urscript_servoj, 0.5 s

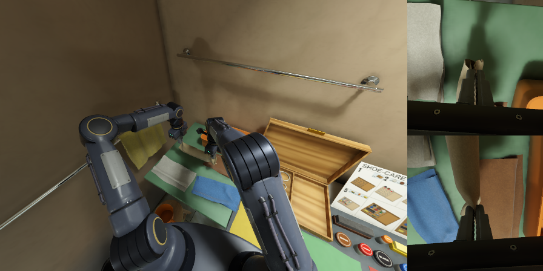R joints -56 62 -37 75 16 61 -51, 489 85 138, 3 -1 -100, 96 -27 3, 3. L joints 35 47 48 81 -56 74 -82, 546 297 137, 2 -1 -100, 97 -26 2, 2. Torso joints 580. Base. Head 15 45. Camera 52 23 737, 68 18 -71, 26 -97 0
servoj([-0.9769, 1.0753, -0.6422, 1.3076, 0.2779, 1.0616, -0.8846]) # right
rq_move(249) # right
servoj([0.6188, 0.8149, 0.8426, 1.4081, -0.9751, 1.2914, -1.4303]) # left
rq_move(250) # left
set_torso([0.580])
set_base([0.000, 0.000, 0.0000])
set_head([0.2601, 0.7865])

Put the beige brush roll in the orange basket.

servoj([-0.9727, 0.9824, -0.7068, 1.3870, 0.2370, 1.0492, -0.9570]) # right
rq_move(254) # right
servoj([0.5143, 0.8023, 0.8504, 1.4029, -0.9579, 1.3044, -1.3402]) # left
rq_move(255) # left
set_head([0.2631, 0.7861])
